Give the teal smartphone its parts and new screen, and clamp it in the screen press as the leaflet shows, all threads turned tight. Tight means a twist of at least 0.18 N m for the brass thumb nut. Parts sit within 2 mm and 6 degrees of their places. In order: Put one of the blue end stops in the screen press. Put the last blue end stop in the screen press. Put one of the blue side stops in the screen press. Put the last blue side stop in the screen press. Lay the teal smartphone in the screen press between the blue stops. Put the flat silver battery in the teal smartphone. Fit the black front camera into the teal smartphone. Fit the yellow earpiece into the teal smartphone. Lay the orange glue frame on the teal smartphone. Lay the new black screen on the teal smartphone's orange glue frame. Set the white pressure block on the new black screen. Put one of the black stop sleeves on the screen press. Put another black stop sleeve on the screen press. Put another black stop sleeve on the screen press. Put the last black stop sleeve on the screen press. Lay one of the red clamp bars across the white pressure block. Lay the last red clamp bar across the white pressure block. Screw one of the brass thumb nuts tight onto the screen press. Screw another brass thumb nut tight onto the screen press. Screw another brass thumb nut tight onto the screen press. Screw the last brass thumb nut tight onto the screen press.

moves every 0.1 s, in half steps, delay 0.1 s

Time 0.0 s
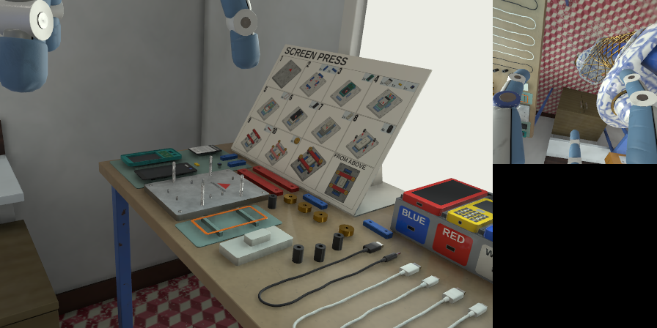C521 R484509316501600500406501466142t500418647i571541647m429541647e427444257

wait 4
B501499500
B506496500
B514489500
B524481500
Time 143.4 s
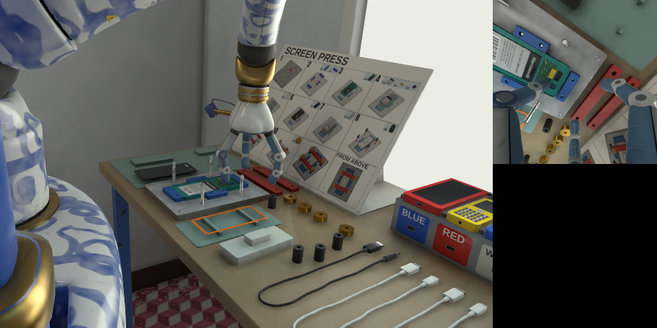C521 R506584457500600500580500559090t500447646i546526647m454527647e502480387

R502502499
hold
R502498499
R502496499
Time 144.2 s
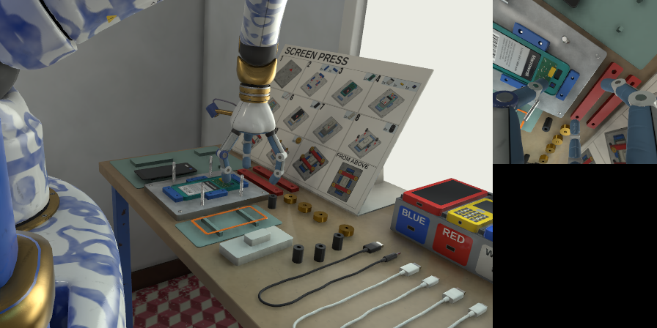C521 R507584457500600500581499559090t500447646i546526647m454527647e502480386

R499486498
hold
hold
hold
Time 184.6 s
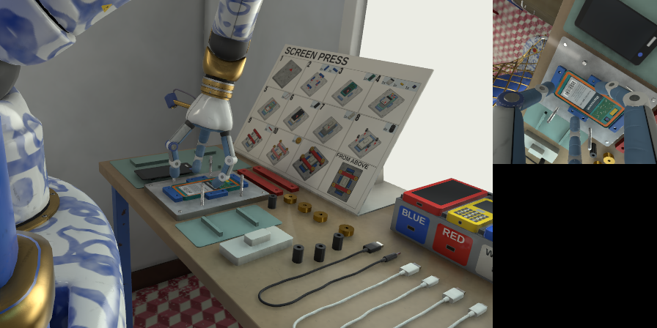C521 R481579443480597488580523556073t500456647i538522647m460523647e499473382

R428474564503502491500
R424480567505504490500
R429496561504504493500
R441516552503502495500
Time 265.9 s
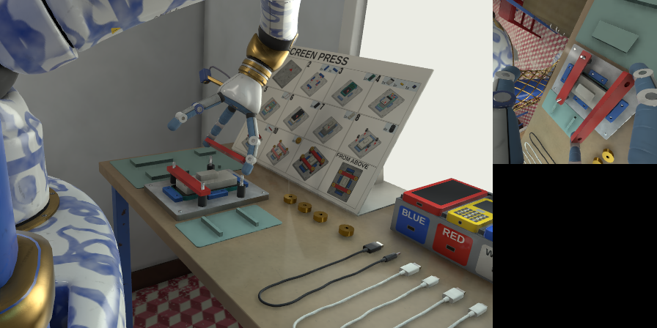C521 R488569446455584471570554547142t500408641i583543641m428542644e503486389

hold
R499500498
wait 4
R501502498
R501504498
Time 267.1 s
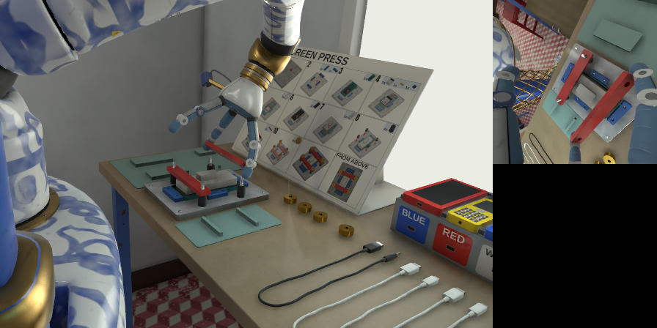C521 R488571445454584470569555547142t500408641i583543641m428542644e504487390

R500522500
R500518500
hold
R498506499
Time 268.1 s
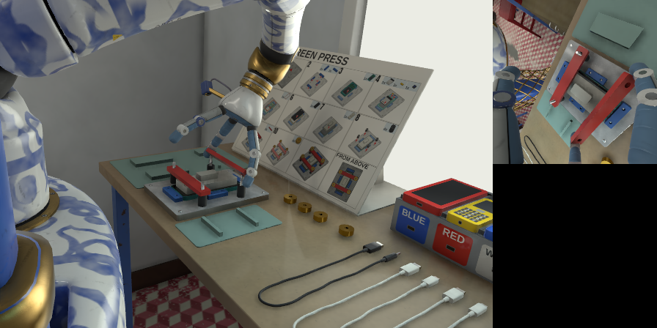C521 R488575446455584471570554547142t500408641i583543641m428542644e504489390

R498476499e494486500
R498470499e492482500
R499472498
R500482500
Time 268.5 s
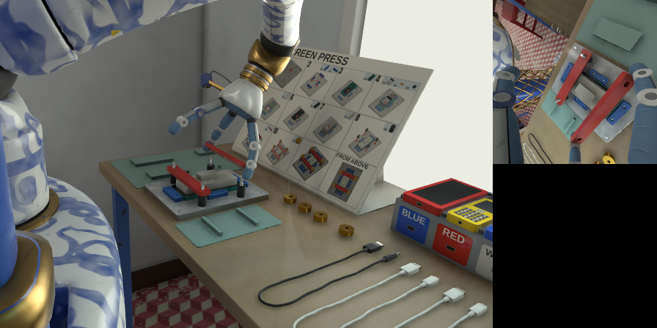C521 R488570445455584470569554547142t500408641i583542641m428542644e503487390

hold
hold
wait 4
R500504500
R500508500502502499500
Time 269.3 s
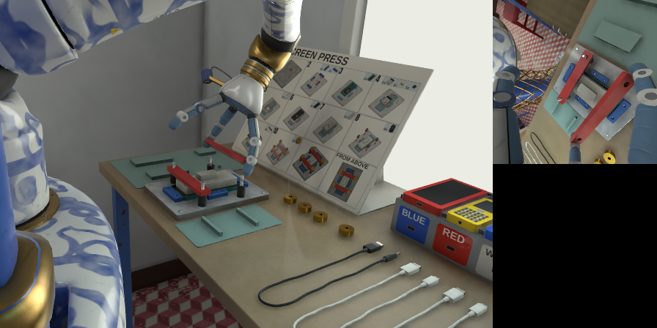C521 R488569445454584470569555547142t500408641i583542641m428542644e503486390

R500510500
R500512500
R498518501
R498522501
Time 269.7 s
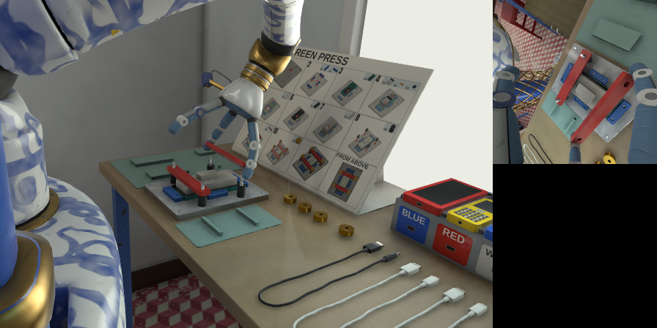C521 R488571445454584471570554547142t500408641i583542641m428542644e503487390

R500522500
R502518501
R500514500
hold
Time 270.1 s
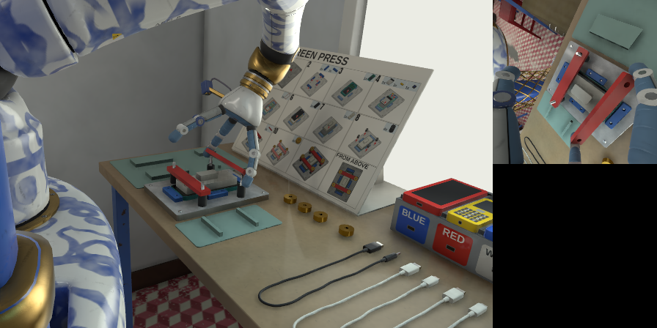C521 R488575446455584471570554547142t500408641i583542641m427542644e504489390

hold
hold
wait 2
R499500498500500500500
R500500500502500499500
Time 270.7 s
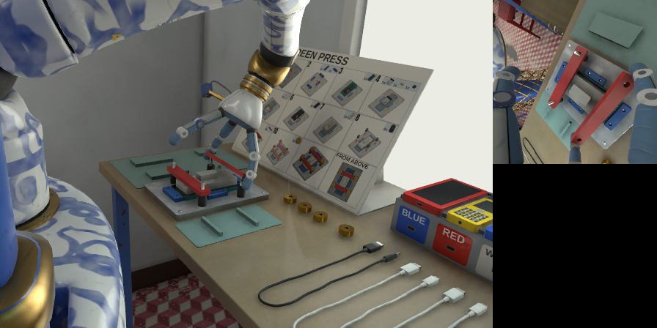C521 R488576446455584471570554547142t500408641i583542641m427542644e504489390

R498500499503500495500
R498500499506500492500
R497502497507500489500
R495504497510500486500
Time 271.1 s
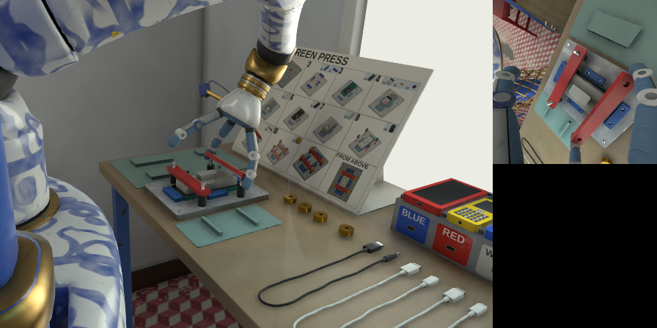C521 R488576446458587474572550549142t500408641i582542641m427542644e504487389

R496504499512500484500
R495506497513500481500
R498506499513500481500
R497506497513500481500
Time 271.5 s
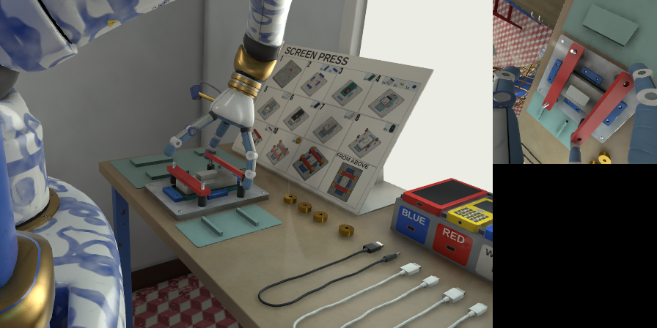C521 R488577446468593481577537552142t500408641i582542641m427542644e502481385

R497506497513500481500
R498506499513500481500
R498506499513500481500
R498506499513500481500
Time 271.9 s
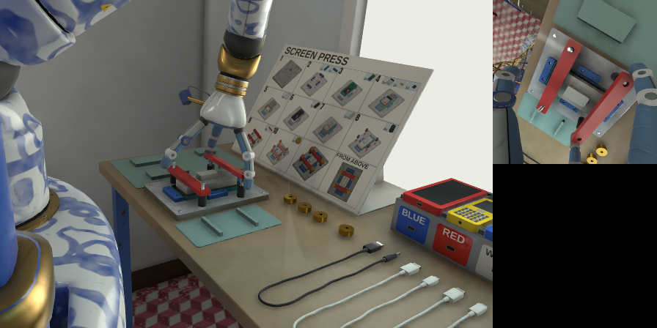C521 R487579445481598491581521555142t500408641i582542641m427542644e499473382

R498506499512500484500
R498506501510500486500
R500504500507500489500
R500502500506500492500
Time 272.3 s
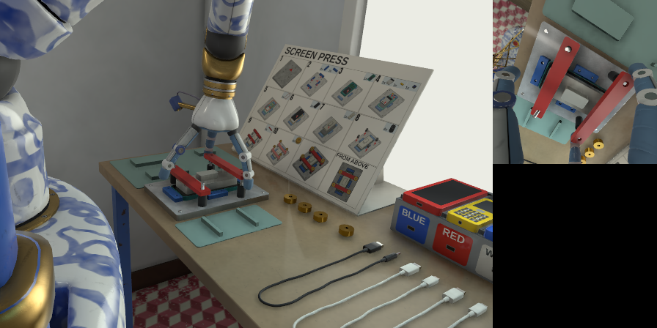C521 R487581446493600499582506556142t500408641i582542641m427542644e495468382

R500502500505500494500
R499502498503500497500
R500500500
hold
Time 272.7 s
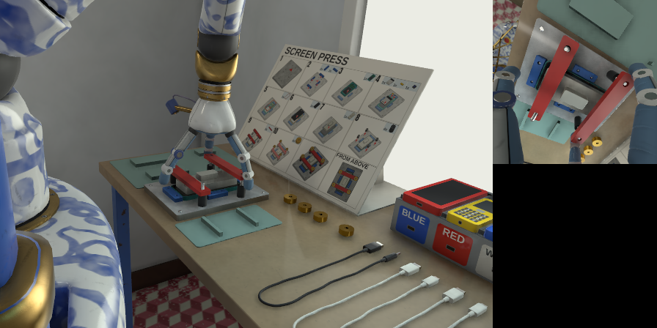C521 R487581446497600503582501557142t500408641i582542641m427542644e493465382

hold
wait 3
R500504500501500498500
R500508500503500495500
R500512500503500495500
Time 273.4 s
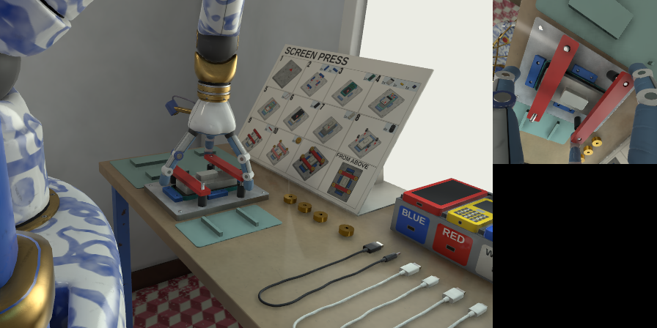C521 R487582446498600504582499557142t500408641i582542641m427542644e493465382

R499512498503500497500e503504503
R500512500503500497500e506508500
R500510500503500495500e506508500
Re502504501
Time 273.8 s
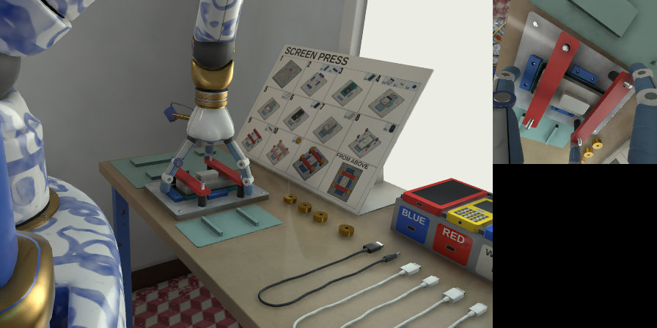C521 R487585446501600506582496557142t500408641i582542641m427542644e493466383

hold
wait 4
Ri496508500m491505494
Rm488507493
Ri495508501m489507493
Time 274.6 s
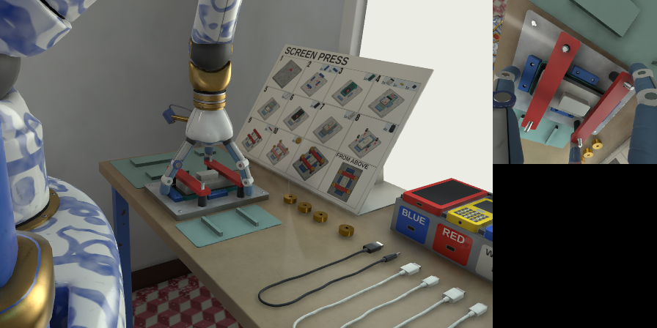C521 R487585446502600506582495557142t500408641i582543641m426543643e494466383

Ri494506501m494504496
Ri493501503m501499501
Ri493495505m504497503
Ri494489505
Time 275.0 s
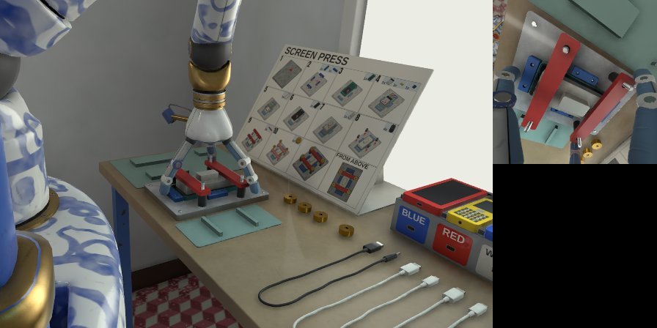C521 R487585446502600506582495557142t500408641i580552640m416549637e494466383

Ri496487505m503498502
Ri497488504
Ri497488503
R499502498i495494503
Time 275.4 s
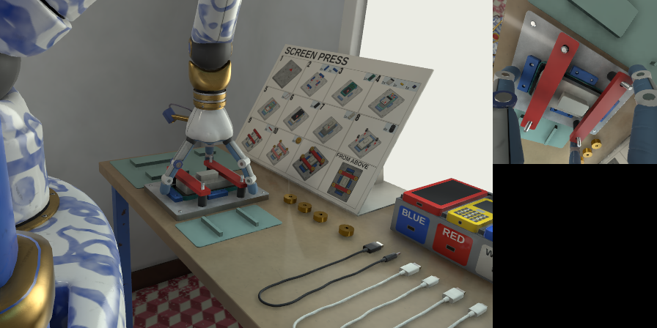C521 R487585446502600506582495557142t500408641i581542642m420546640e494466383

Ri494502502
Ri503503498m498501499
Ri511506493m497502499
Ri512505492
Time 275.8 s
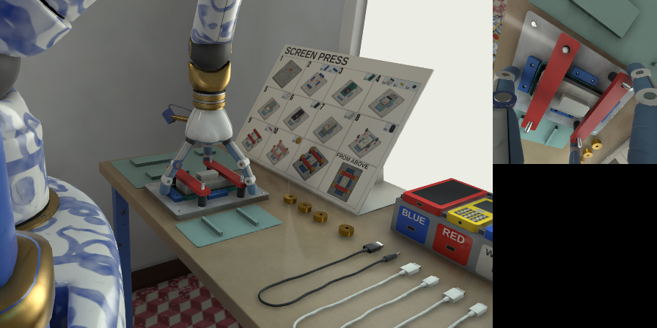C521 R487585446502600506582495557142t500408641i583541641m419547640e494466383

Ri510505492m497502499
Ri501504498m496502498
Ri496504501
Ri495503503
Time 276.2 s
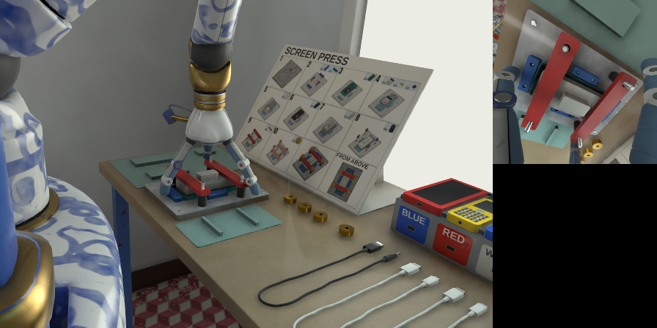C521 R487585446502600506582495557142t500408641i592547634m414550638e494466383

Ri496502502
hold
hold
R500478500
R500456500
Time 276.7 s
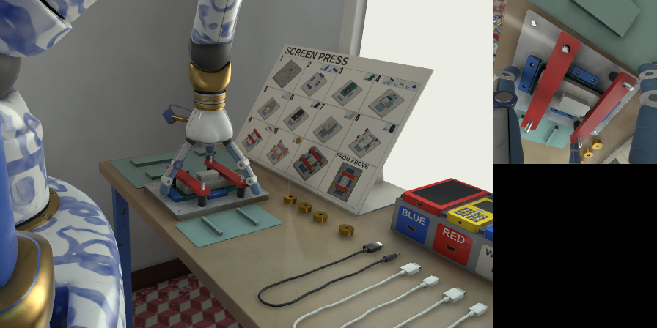C521 R487585446502600506582495557142t500408641i587550637m413550637e494466383

R500452500
R500462500
R501478502
hold
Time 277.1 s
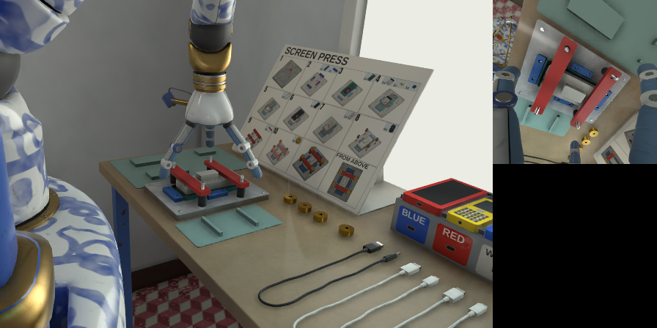C521 R487576446502600506582494557142t500408641i587550637m413550637e491462379

hold
hold
R500496500t500516506i479488510m520488510
R500490500t500522506i474486510m525485510
